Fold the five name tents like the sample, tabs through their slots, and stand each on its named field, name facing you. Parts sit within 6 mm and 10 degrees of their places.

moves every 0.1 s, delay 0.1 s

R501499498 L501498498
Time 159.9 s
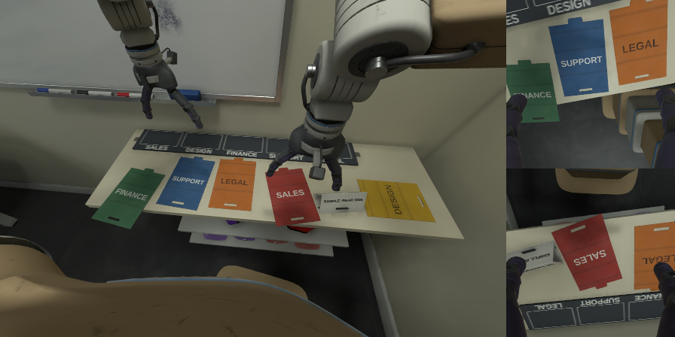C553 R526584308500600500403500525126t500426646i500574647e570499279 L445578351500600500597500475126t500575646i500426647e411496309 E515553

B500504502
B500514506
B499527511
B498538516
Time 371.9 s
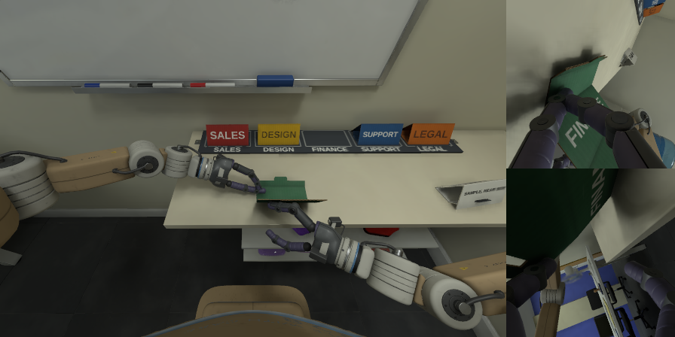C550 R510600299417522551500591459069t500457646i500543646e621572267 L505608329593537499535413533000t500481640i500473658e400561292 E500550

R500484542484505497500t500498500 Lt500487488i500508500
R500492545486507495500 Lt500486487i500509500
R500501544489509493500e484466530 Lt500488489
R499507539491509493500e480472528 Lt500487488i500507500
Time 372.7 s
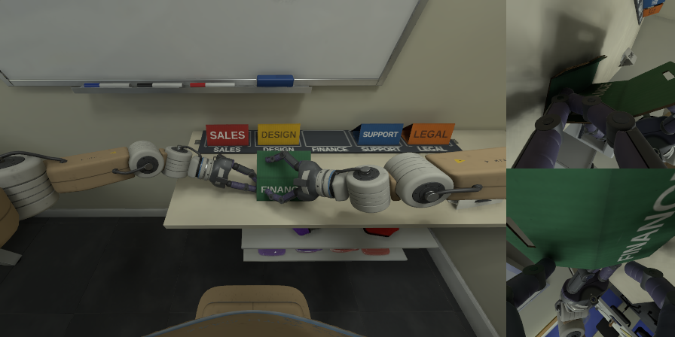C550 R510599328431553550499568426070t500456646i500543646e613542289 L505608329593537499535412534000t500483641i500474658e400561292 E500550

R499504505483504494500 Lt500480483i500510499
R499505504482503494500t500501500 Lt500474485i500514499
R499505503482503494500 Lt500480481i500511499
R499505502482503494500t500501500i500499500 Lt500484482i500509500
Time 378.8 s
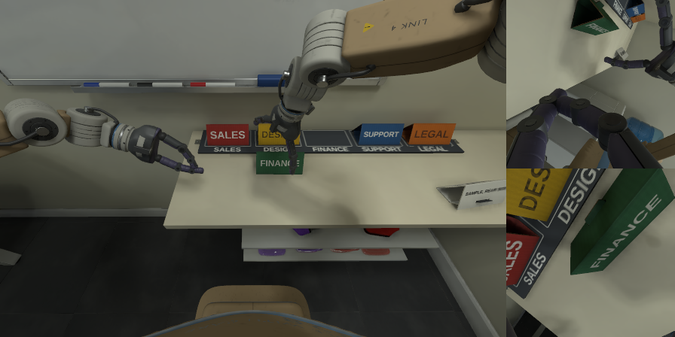C550 R513593350485595527557531424126t500407634i500592635e564505297 L464584330591541500538414535000t500474637i500467656e374541277 E500550

R506497494514484485500 Lt500494493i500513500
R506498493514484485500 Lt500493493i500511500
R506499494515484485500e490499498 Lt500490490
R505499494515483485500e494505502 Lt500493493
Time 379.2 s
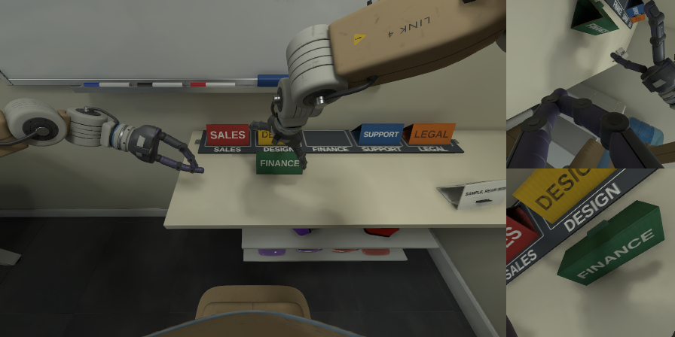C550 R516591348498589546580529448126t500406633i500593635e558498293 L464584330591541500538414535000t500476637i500467657e374541277 E500550

R506500494514483485500e495509504 Lt500492493i500511499
R506501494515484485500e493509504
R506502494515483485500e491511504 Lt500493494
R506502494515483485500e490512504 Li500511498
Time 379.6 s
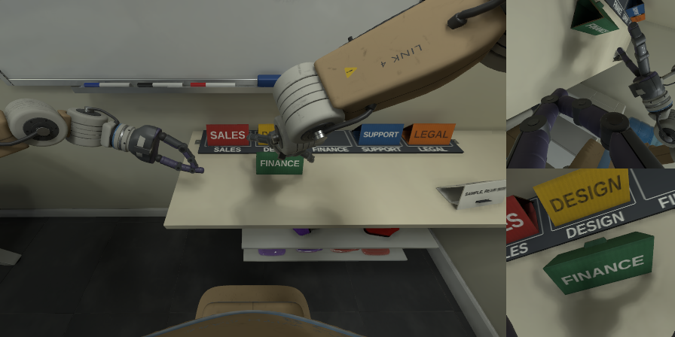C550 R518592347502576565596518476126t500406633i500593635e556501294 L464584330591541500538414535000t500475637i500467657e374541278 E500550

R506503494515484485500e489516505 Lt500492493i500510499
R505501495513486487500e491516505 Lt500492494
R502500497507493493500 Lt500490491
Lt500493494
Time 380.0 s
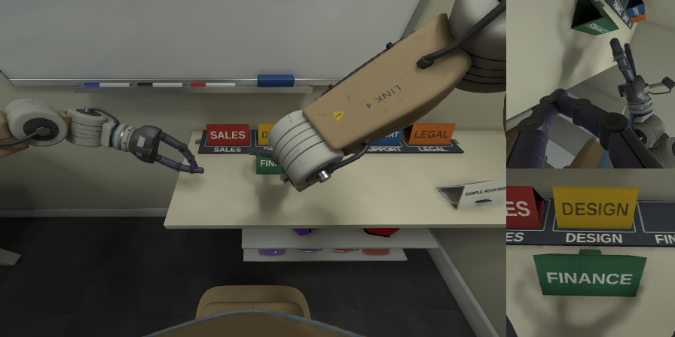C550 R520593345500562578600500500126t500406633i500593635e553506296 L464584330591541500538414535000t500474637i500467656e374541278 E500550

Li500511499
Lt500493494
Lt500494495
Lt500493494
R503499498 L500499499i500511500
Lt500494494
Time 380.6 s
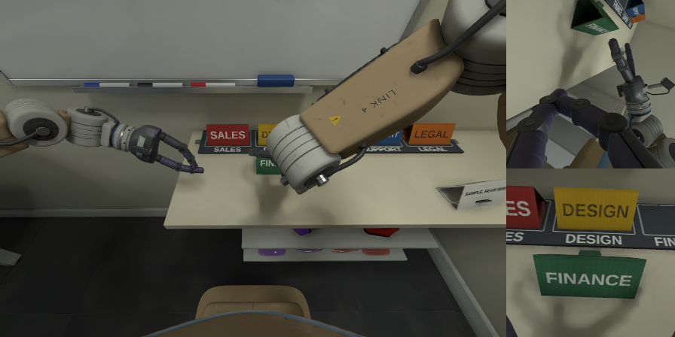C550 R520593345500562579600500500126t500406633i500593635e552507296 L464584330591541500538414535000t500474637i500467656e374541278 E500550

R502499499 Lt500493493i500511500
L501499498t500494494i500513499
Lt500493494i500511499
R501499499 Lt500494494
R500507503 Lt500494495i500511499
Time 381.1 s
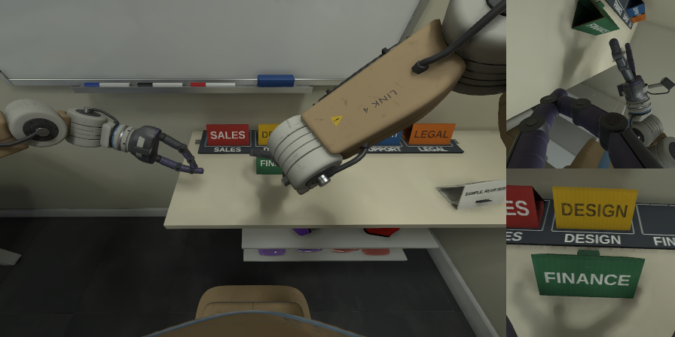C550 R521593345500562579600500500126t500406633i500593635e552507296 L464584330591541500538414535000t500475637i500467656e374541277 E500550

R500516509 Lt500492493
R500520512e505524510 Lt500494495i500513498
R500521513e509528511 Li500513499
R500521513e511529510 Lt500493493i500510500
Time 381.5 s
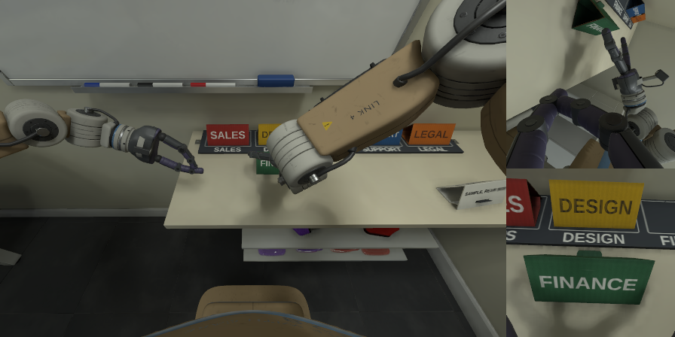C550 R520599349500562578600500500126t500406633i500593635e553513298 L464584330591541500538414535000t500474637i500467656e374541277 E500550

R500520512t500504503i500497502e511529509 Li500510500
R501513507t500512509i500489508e509519505 L501498499t500494494
Rt500512509i500489508 Lt500493493i500513499
Rt500512508i500487509 Lt500494495i500511499
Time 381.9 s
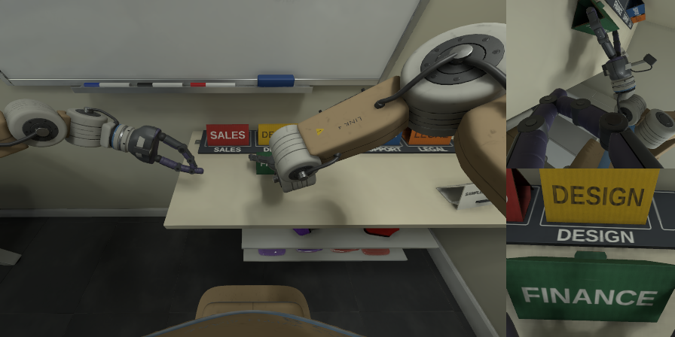C550 R520608354501562578600499500126t500411637i500590637e556524301 L464584330591541500538414535000t500474636i500466656e374541277 E500550

R500499498t500500499i500497501 Li500511499
Rt500502500i500491503
R502499499t500503501i500490504 Lt500492494
R513490501t500508504i500489505 Lt500494495
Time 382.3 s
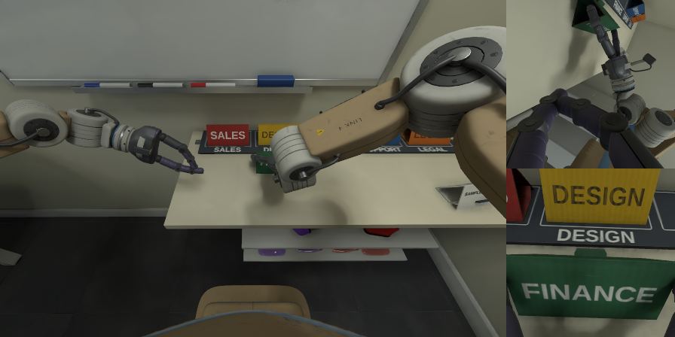C550 R520608354500562579600500500126t500415640i500585640e556524302 L464584330591541500538414535000t500475637i500467656e374541278 E500550

R528478502t500509505i500490505 Lt500494494i500511500
R543479501t500510505i500489505e548485500 Lt500494493i500511500
R554488500i500488505e563496498 Lt500493493i500514499
R560493499t500508503e573504492 Lt500493494i500511500
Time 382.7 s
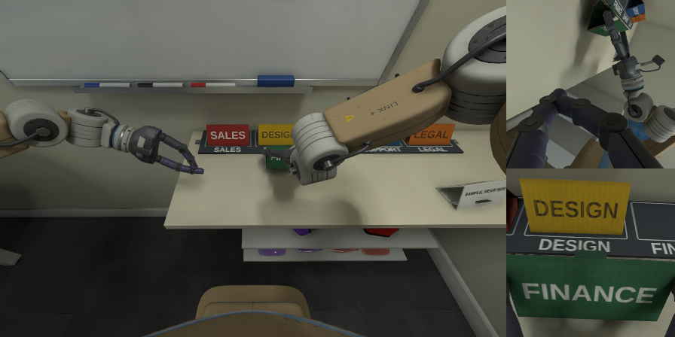C550 R531602355500562579600500500126t500417641i500584641e569518302 L464584330591540500538414535000t500474637i500466657e374541278 E500550

R561495499e580513483 Li500511499
R557496504e574513475 Lt500492493i500512499
R554497511e565515470 Lt500494495
R539497523e542515477
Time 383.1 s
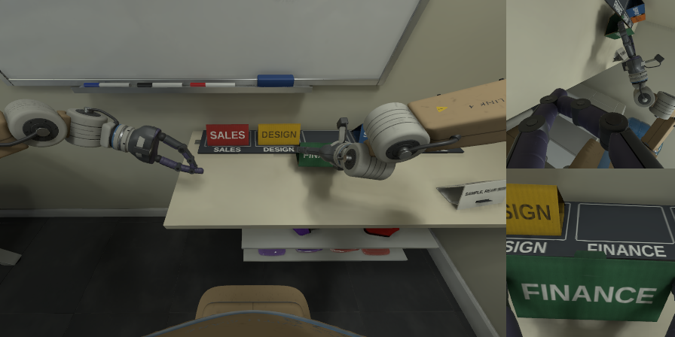C550 R556600356500562578600500500126t500417640i500583641e600521295 L463584330591541500538414535000t500474637i500467656e373541277 E500550

R523498535e515511491 Lt500493494i500511499
R510499542e495507505 Lt500494495
R502500541e485506511
R499499527e486503510 Lt500492494i500513498
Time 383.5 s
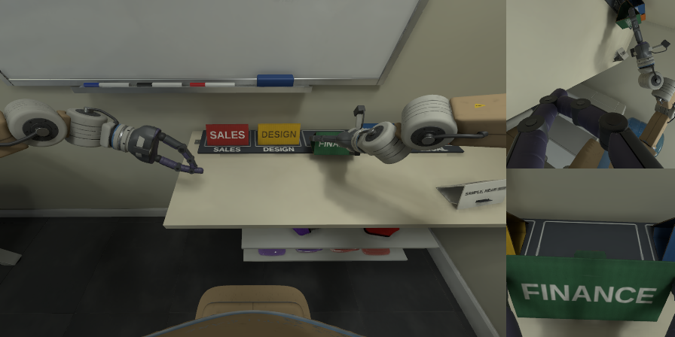C550 R568600370501562578600500499126t500417640i500583641e610526290 L463584330591541500538414535000t500474637i500467656e373541277 E500550

R499498510 Lt500491492
Lt500493494i500511499
Li500511500
hold
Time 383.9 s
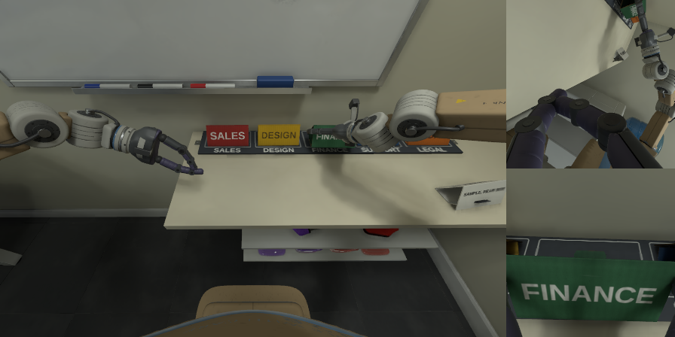C550 R568600378500562579600500500126t500417640i500583641e607527293 L463585330591541500538414535000t500473636i500467656e374541277 E500550

hold
R499499499
R498499499 Li500514499
Li500513499
Lt500494495i500512499
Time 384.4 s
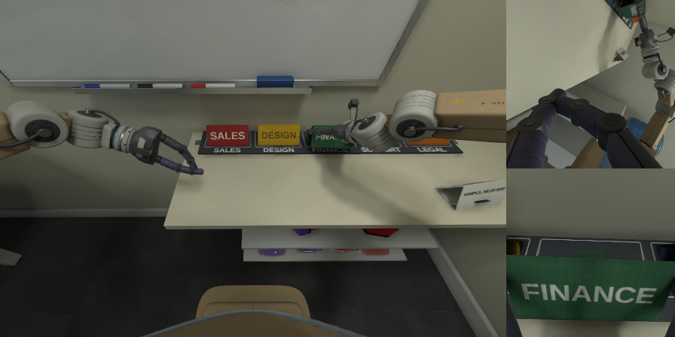C550 R567601378500562579600500500126t500417640i500583641e606527293 L463585330591541500538414535000t500473636i500466656e374541277 E500550

hold
hold
R501502509 Le501505503
R502506518
R502509519 Lt500494494
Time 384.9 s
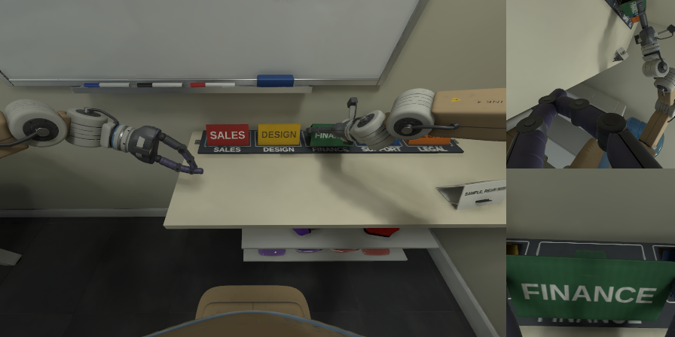C550 R567601381500562578600500500126t500417640i500583641e606527293 L463584330591541500538414535000t500473637i500466656e374540277 E500550

R501507516
R501508509
R501506503
R501504499 Lt500494495
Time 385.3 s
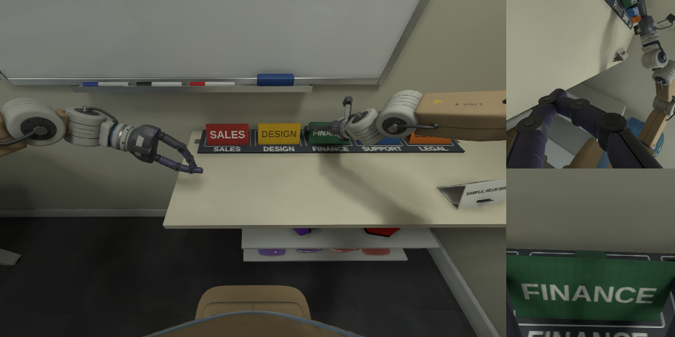C550 R568604387500562578600500500126t500417640i500583641e602531296 L463583330591541500538414535000t500473636i500466656e373541277 E500550

Rt500506503i500492504
Rt500502501i500497501
Rt500499499i500501499
Rt500497498i500503498
Rt500495496i500504497
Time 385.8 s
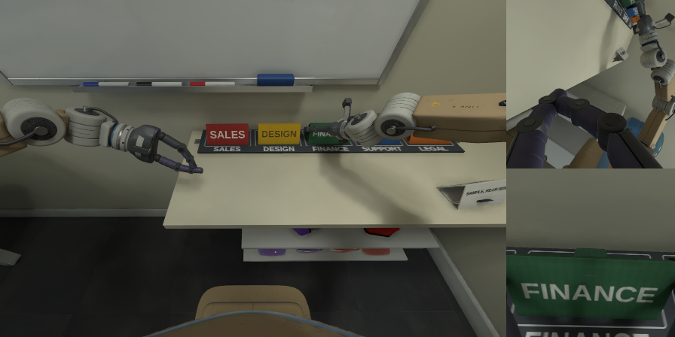C550 R568605387500562579600500500126t500416639i500585639e601531296 L463584330591541500538414535000t500474637i500466656e373541277 E500550

Rt500491493i500508494 Lt500494494
Rt500492495i500507495 Li500511500
Ri500505497
hold
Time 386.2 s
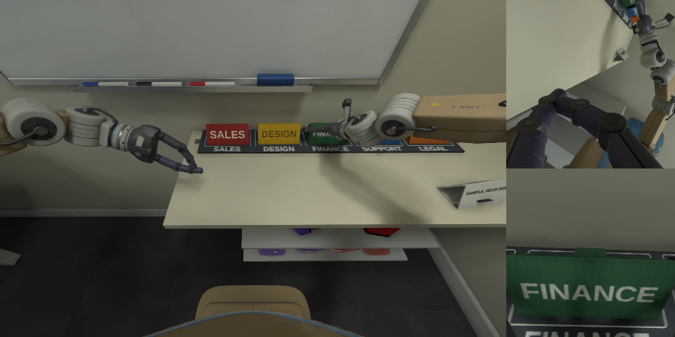C550 R568605387500562579600500500126t500406633i500593634e601531296 L463583330591541500538414535000t500474636i500466656e373541277 E500550

Li500512499
Lt500494495
Li500513498
Lt500493494i500511499
Lt500495495i500511499
Lt500494494
R501498499 Li500511500
Lt500494495
hold
Li500514498
Lt500493494i500512499
Lt500495496i500511499
R501495493 Lt500494495
R501488483
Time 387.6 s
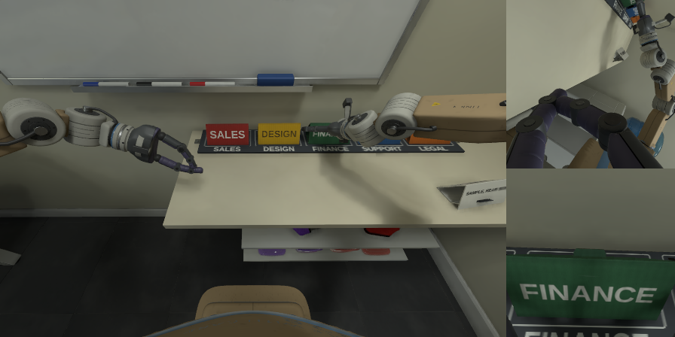C550 R568605386500562579600500500126t500406633i500594634e602531296 L463583330591541500538414535000t500474637i500467656e373541277 E500550

R500481475 Lt500494494i500511500
R500475470
R500471468
R500466468
